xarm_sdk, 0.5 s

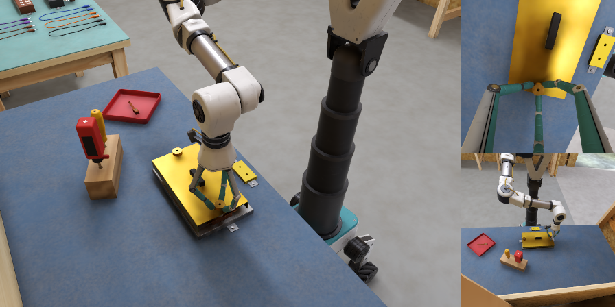R 517 64 69, -1 1 -100, -92 39 1, 22, tips 0 -17 199, 15 8 199, -15 11 199. Base. Camera 884 592 808, -45 -59 -67, -79 61 0
arm.set_servo_cartesian([517.2, 64.4, 68.7, 179.5, 0.3, -112.7])
arm.set_gripper_position(109)
arm.move_thumb(0.0, -17.2, 199.0)
arm.move_index(14.8, 8.2, 198.7)
arm.move_middle(-15.1, 10.8, 199.2)
base.move(0.0, 0.0, 0.0)

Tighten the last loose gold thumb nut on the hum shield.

arm.set_servo_cartesian([517.2, 64.0, 68.5, 179.6, -0.3, -189.6])
arm.set_gripper_position(36)
arm.move_thumb(0.0, -9.9, 196.7)
arm.move_index(4.2, 5.4, 195.8)
arm.move_middle(-6.8, 0.9, 196.1)
base.move(0.0, 0.1, 0.0)
